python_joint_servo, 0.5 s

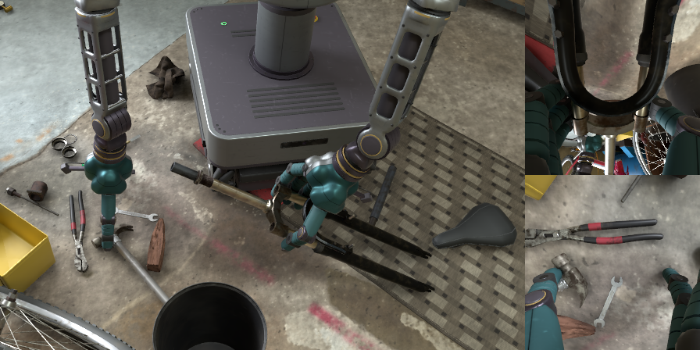R joints 66 116 4 40 69 -13 38, 313 -575 29, 2 -17 -98, -100 0 -2, 202, tips 0 -120 232, 37 164 207, 0 117 235, -37 164 207. L joints 3 113 -10 54 43 24 126, 556 -98 215, -10 -45 -89, 97 -24 1, 116, tips 0 77 232, 37 -66 234, 0 -67 234, -37 -74 234. Torso joints 22. Camera 1372 -421 1402, -62 18 -76, 20 98 7
right.servo_j([1.157, 2.026, 0.074, 0.691, 1.212, -0.235, 0.671])
right.gripper.move(0.202)
right.move_thumb(0.000, -0.120, 0.232)
right.move_index(0.037, 0.164, 0.207)
right.move_middle(0.000, 0.117, 0.235)
right.move_ring(-0.037, 0.164, 0.207)
left.servo_j([0.047, 1.979, -0.171, 0.943, 0.758, 0.417, 2.200])
left.gripper.move(0.116)
left.move_thumb(0.000, 0.077, 0.232)
left.move_index(0.037, -0.066, 0.234)
left.move_middle(0.000, -0.067, 0.234)
left.move_ring(-0.037, -0.074, 0.234)
torso.move(0.022)

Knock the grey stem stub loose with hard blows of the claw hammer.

right.servo_j([1.319, 2.028, 0.172, 0.718, 0.806, -0.166, 0.864])
right.move_thumb(0.000, -0.116, 0.233)
right.move_middle(0.000, 0.117, 0.234)
left.servo_j([0.042, 1.968, -0.175, 0.955, 0.759, 0.425, 2.207])
left.gripper.move(0.101)
left.move_thumb(0.000, 0.058, 0.231)
left.move_index(0.037, -0.058, 0.234)
left.move_middle(0.000, -0.058, 0.234)
left.move_ring(-0.037, -0.062, 0.234)
